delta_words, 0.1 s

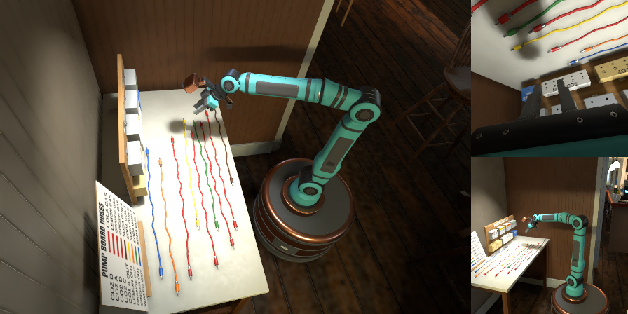R -54 1021 995, -64 77 -4, 5 -1 -100, 28. Camera 1229, 10 81 58, 99 -12 0

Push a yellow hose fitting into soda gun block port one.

R left 12 down 19 away 13 cw 13 tipright 2
